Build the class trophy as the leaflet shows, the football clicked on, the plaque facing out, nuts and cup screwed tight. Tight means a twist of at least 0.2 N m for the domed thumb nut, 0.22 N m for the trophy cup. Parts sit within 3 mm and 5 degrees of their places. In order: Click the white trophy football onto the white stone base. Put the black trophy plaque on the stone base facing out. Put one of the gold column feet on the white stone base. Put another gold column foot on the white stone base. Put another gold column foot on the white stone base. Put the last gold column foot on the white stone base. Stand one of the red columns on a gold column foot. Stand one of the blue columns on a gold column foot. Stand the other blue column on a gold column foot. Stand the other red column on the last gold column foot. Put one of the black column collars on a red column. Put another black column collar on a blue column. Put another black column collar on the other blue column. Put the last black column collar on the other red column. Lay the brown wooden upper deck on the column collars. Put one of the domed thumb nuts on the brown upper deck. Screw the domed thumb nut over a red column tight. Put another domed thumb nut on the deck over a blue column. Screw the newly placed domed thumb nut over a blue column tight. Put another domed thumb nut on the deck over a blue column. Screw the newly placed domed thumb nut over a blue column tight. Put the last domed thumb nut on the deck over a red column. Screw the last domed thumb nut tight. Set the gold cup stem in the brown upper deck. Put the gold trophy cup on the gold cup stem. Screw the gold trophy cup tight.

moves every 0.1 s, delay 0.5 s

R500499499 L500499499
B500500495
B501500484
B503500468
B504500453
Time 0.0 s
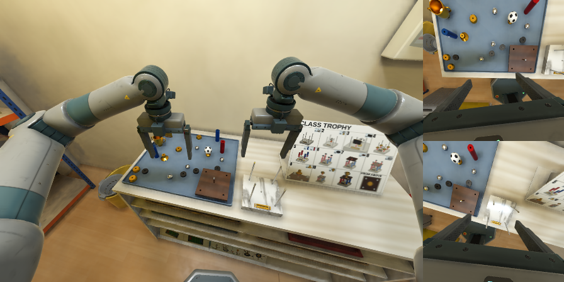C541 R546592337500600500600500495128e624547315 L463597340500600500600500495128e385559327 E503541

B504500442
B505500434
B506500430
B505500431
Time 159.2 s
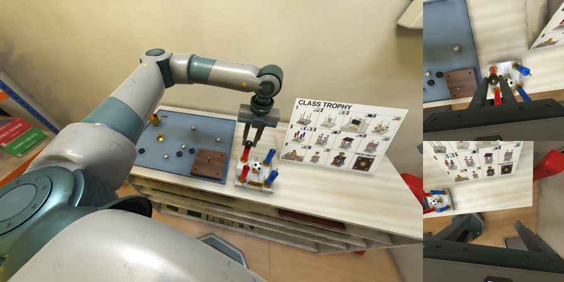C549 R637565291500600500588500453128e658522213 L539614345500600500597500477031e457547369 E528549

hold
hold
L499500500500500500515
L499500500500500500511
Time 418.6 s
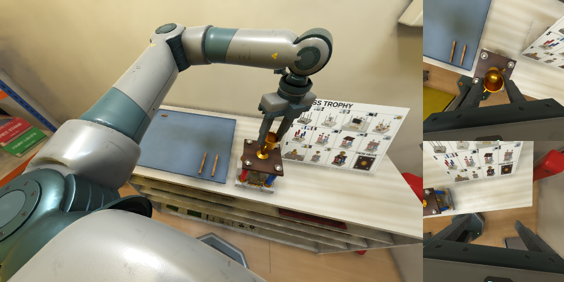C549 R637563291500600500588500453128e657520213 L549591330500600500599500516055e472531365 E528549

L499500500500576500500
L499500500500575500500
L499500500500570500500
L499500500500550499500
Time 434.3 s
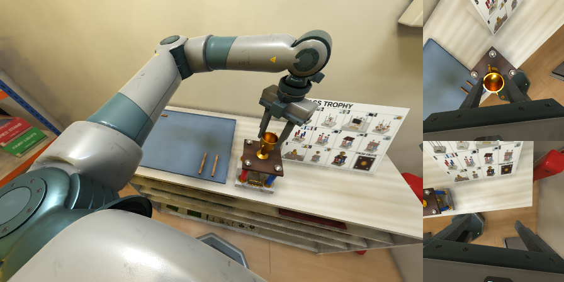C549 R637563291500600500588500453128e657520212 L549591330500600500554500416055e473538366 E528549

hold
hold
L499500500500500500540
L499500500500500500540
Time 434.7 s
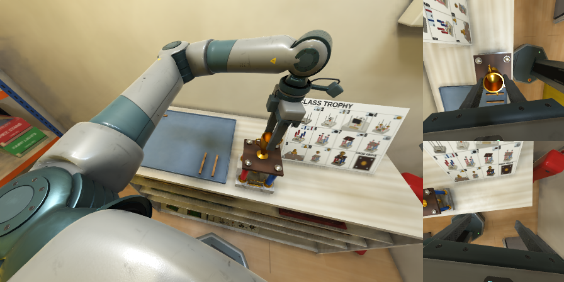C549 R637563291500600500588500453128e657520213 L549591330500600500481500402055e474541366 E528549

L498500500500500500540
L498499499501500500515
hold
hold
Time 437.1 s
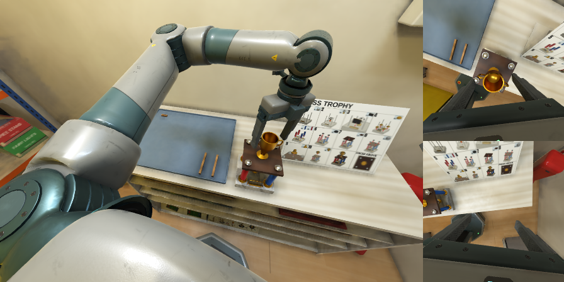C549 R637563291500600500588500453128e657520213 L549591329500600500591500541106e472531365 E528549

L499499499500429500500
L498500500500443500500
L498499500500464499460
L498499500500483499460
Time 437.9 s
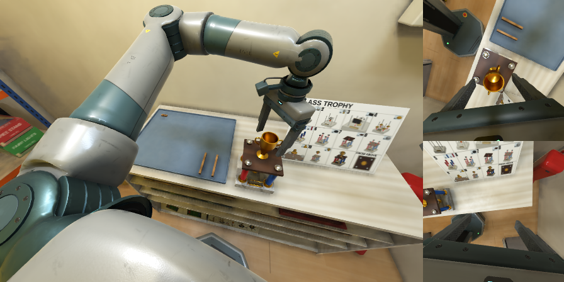C549 R637563291500600500588500453128e657520213 L549591329500600500460500592106e471522363 E528549

L499499500500500500490
L499499500500515500490e501501500
L499499500500537500500
L499499500500557500500
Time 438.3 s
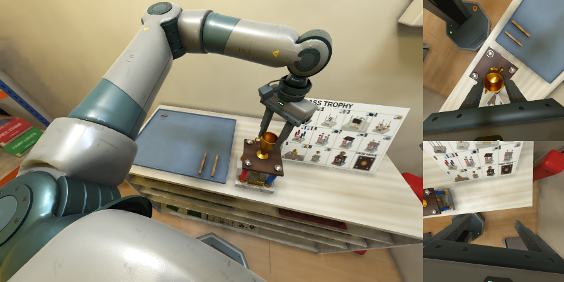C549 R637563291500600500588500453128e657520213 L549591329500600500447500585055e471521363 E528549

L499499500500568500500
L499499500500573500500
L499499500500574500500e503515503
L499499500500575500500
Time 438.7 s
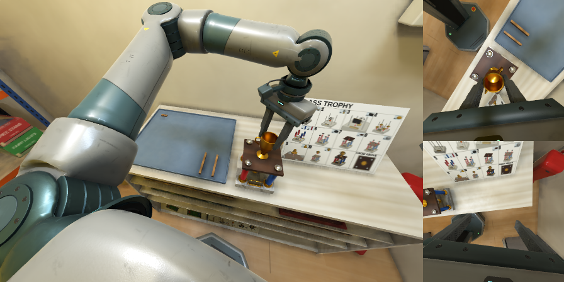C549 R637563291500600500588500453128e657520213 L549591330500600500454500589055e471521363 E528549

L499499500500574500500
L499499500500575500500
L499499500500575500500
L499499499500575500500e503514502
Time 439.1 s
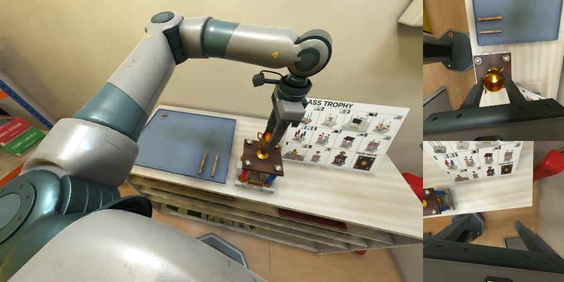C549 R637563291500600500588500453128e657520213 L549591330500600500525500597055e471525364 E528549

L499499499500574500500
L499499499500566500500
L499499499500553500500
L499499499500542500500
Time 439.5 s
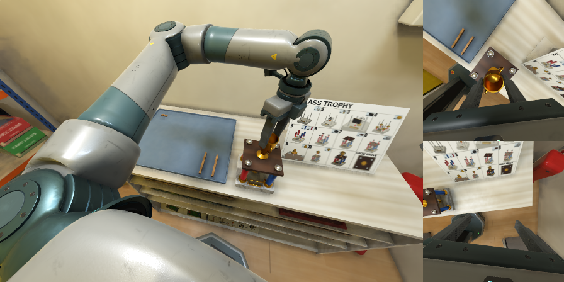C549 R637563291500600500588500453128e657520213 L549591330500600500588500547055e472530365 E528549

L499499500500535500500
L499499500500533500500
L499499500500532500500
L499499500500532500500
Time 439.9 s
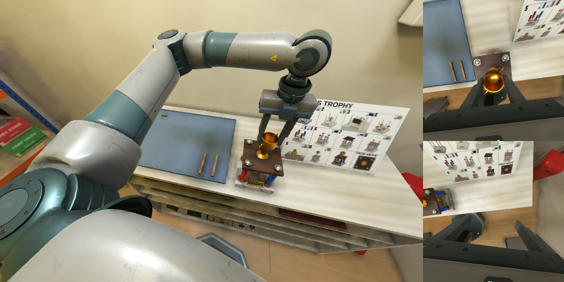C549 R637563291500600500588500453128e657520212 L549591330500600500596500471055e473534365 E528549

L499499500500531500500e502504500
L499499500500525500500
L499499500500516500500
hold
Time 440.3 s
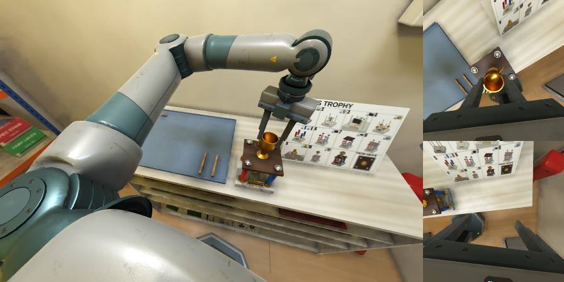C549 R637563291500600500588500453128e657520213 L549591330500600500576500435055e473537365 E528549

hold
hold
hold
L499499500500501500518
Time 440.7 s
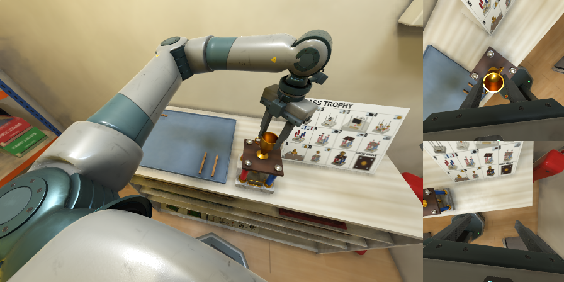C549 R637563291500600500588500453128e657520213 L549591330500600500551500414055e474538366 E528549

hold
hold
hold
hold
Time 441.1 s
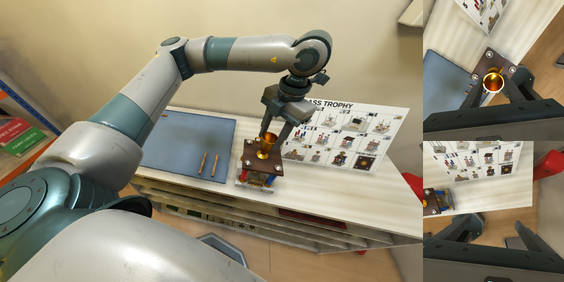C549 R637563291500600500588500453128e657520213 L549591330500600500549500413055e474538366 E528549

hold
L498493499
L498485499e499489499
L497470499e496469496
L494458500e493458494
L481454502
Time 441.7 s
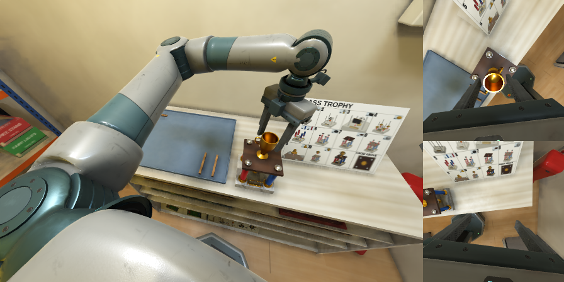C549 R637563291500600500588500453128e657520213 L549591330500600500548500412073e474538365 E528549

L466457506e467468499
L451468510e449470500
L442478511e440477501
L442486511
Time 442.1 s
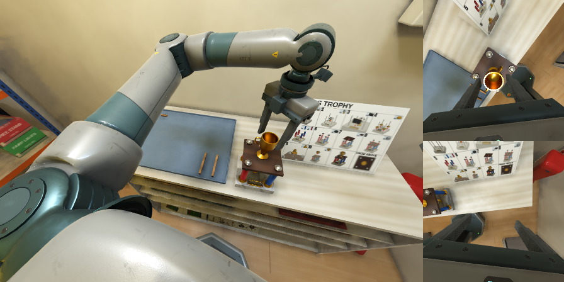C549 R637563291500600500588500453128e657520212 L549587330500600500548500413073e473535365 E528549

L446490509500500500500
L456493507
L464495506
L474496505
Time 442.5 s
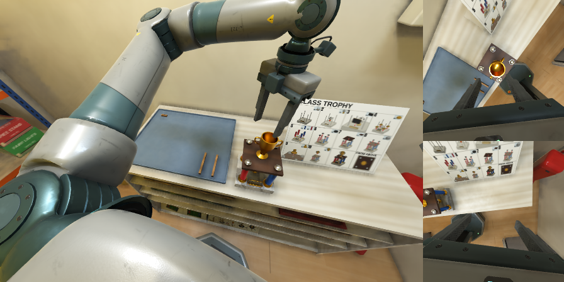C549 R637563291500600500588500453128e657520213 L541574331500600500548500412073e464522364 E528549

L482497503
L489498501
hold
hold
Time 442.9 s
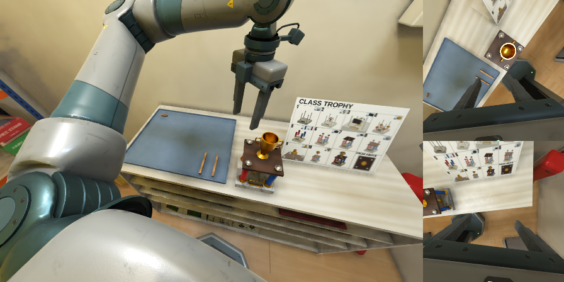C549 R637563291500600500588500453128e657520212 L524570335501600500548500413073e446520365 E528549

hold
hold
hold
hold
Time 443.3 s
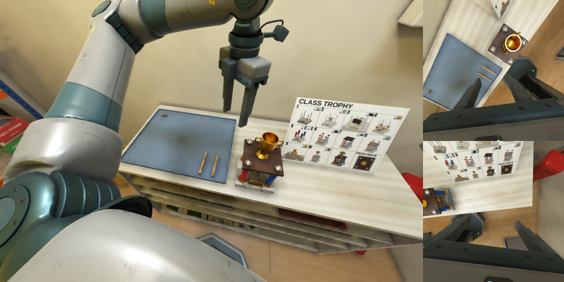C549 R637563291500600500588500453128e657520212 L517570336501600500548500412073e439520364 E528549

hold
hold
hold
hold
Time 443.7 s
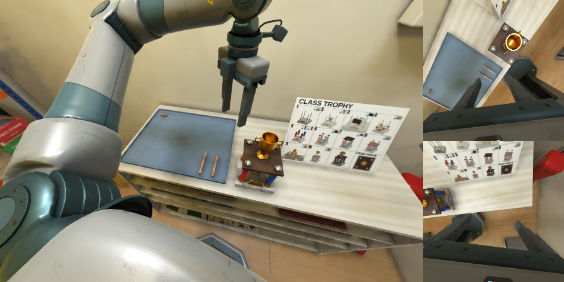C549 R637563291500600500588500453128e657520212 L517569336500600500548500412073e439520364 E528549

hold
hold
hold
hold
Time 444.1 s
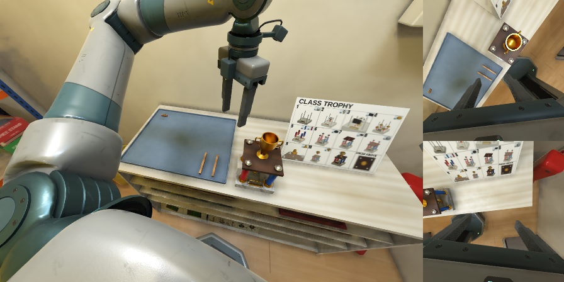C549 R637563291500600500588500453128e657520212 L517569336500600500548500413073e439520364 E528549

done
